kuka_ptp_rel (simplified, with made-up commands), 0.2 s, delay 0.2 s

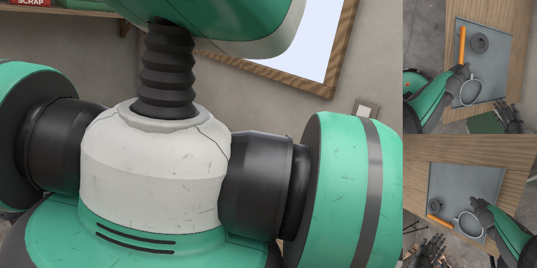R joints 58 53 -67 83 102 -57 84, 536 -155 162, -10 93 -35, 48 -26 -84, 29, tips 55 104 75, 26 143 97, 5 153 102, -18 145 97, -39 121 87. L joints 27 24 -33 103 44 -73 125, 510 5 165, 21 -92 -34, -37 -39 84, 29, tips 55 -104 74, 27 -143 97, 4 -153 102, -17 -145 97, -40 -123 85. Torso joints 377. Base. Camera -324 -105 643, 91 17 -38, 22 -97 11

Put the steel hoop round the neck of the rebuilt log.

R: PTP_REL {A1 -0.32, A2 0.23, A3 0.16, A4 0.19, A5 0.30, A6 0.32, A7 -0.30}
R: GRIP(29.1)
L: PTP_REL {A1 -0.13, A2 -0.25, A3 -0.05, A4 0.03, A5 -0.46, A6 0.08, A7 0.62}
L: GRIP(29.5)
